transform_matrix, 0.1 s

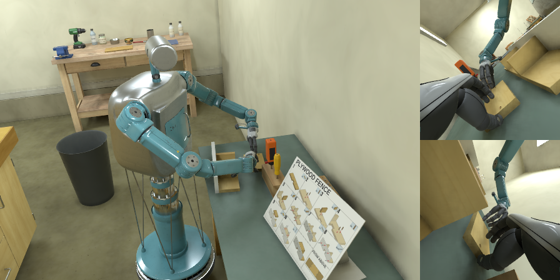R 470 153 34, 22 52 -82, -37 83 43, 40, tips 15 20 124, 21 74 125, 4 75 125. L 417 278 35, 19 -43 -88, -35 81 -47, 40, tips 15 -19 124, 21 -74 125, 4 -74 125. Base. Camera 931 -1375 1055, -37 80 -47, 92 38 -8
right matrix: -0.902 -0.369 0.223 0.470 -0.209 0.826 0.523 0.153 -0.377 0.425 -0.823 0.034; gripper: 0.040; thumb: 0.015 0.020 0.124; index: 0.021 0.074 0.125; middle: 0.004 0.075 0.125
left matrix: -0.916 -0.353 0.191 0.417 -0.401 0.808 -0.431 0.278 -0.002 -0.472 -0.882 0.035; gripper: 0.040; thumb: 0.015 -0.019 0.124; index: 0.021 -0.074 0.125; middle: 0.004 -0.074 0.125
base: 0.000 0.000 0.000

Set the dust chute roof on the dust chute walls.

right matrix: -0.902 -0.369 0.224 0.467 -0.209 0.827 0.522 0.157 -0.378 0.424 -0.823 0.029; index: 0.021 0.075 0.125; middle: 0.004 0.074 0.125
left matrix: -0.916 -0.353 0.191 0.418 -0.401 0.809 -0.430 0.275 -0.003 -0.470 -0.883 0.030
